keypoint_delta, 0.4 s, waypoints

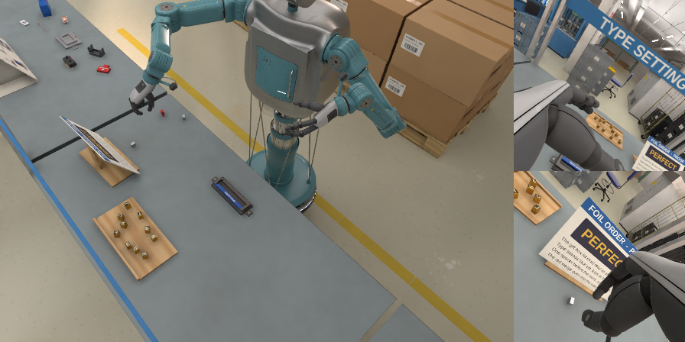R -389 1051 1089, -3 99 14, -84 6 -54, 10, tips 16 28 123, 16 64 124, 6 43 74. L 143 867 891, -93 25 26, 25 -8 97, 96, tips 15 12 123, 21 -106 124, 4 -106 125. Base. Camera 1251, 3 79 61, 100 -3 0

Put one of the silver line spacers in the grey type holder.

R499601462414468561416466538t499496501i499506501m500500501 L500500500
